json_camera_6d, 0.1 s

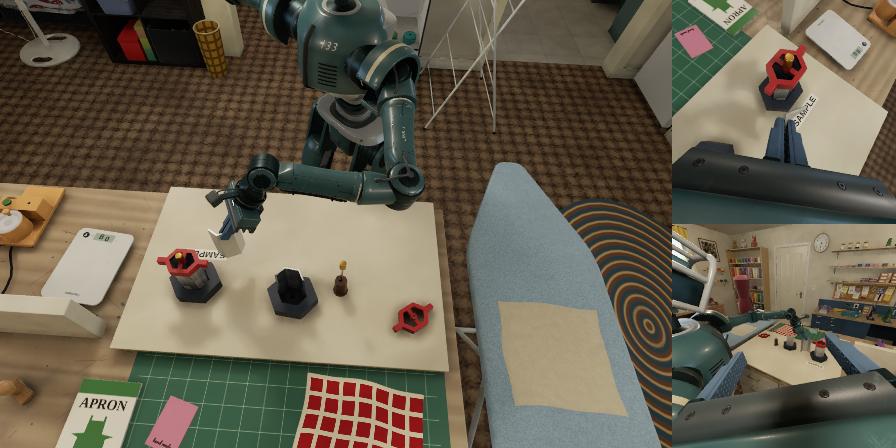R -351 -633 961, 42 82 -39, -86 22 -45, 110. L -261 22 904, -54 62 57, -36 -78 51, 3. Base. Camera 980, 2 -55 -84
{"right": {"position": [-0.351, -0.633, 0.961], "rotation": [0.283, -0.523, -0.804, -0.864, 0.224, -0.451], "gripper": 0.110}, "left": {"position": [-0.261, 0.022, 0.904], "rotation": [-0.759, -0.070, -0.647, -0.361, -0.782, 0.508], "gripper": 0.003}, "base": [0.000, 0.000, 0.000]}

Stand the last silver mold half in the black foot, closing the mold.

{"right": {"position": [-0.351, -0.634, 0.961], "rotation": [0.284, -0.523, -0.804, -0.864, 0.224, -0.451], "gripper": 0.110}, "left": {"position": [-0.249, 0.052, 0.881], "rotation": [-0.797, -0.191, -0.573, -0.194, -0.817, 0.543], "gripper": 0.000}, "base": [0.000, 0.000, 0.000]}
